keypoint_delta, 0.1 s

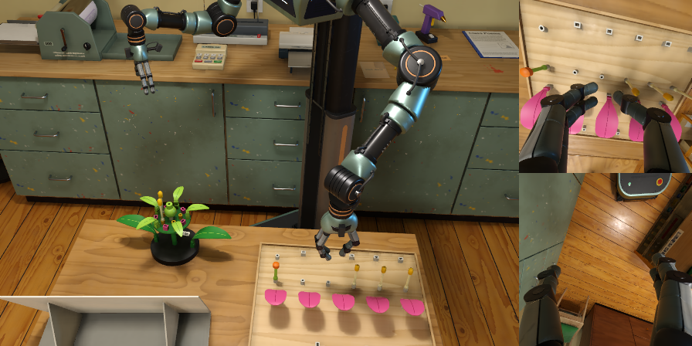R -417 867 1623, 0 100 0, 44 0 -90, 126, tips 0 -75 146, 12 74 147, -12 74 147. L 200 972 892, 1 100 3, 100 -1 4, 21, tips 0 19 146, 12 -19 147, -12 -19 147. Base. Camera 1111, 0 62 78, 100 0 0

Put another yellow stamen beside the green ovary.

R500500500500500500500500500 L549512493503501493494501499t500500500i500500500m500500500 B500500500
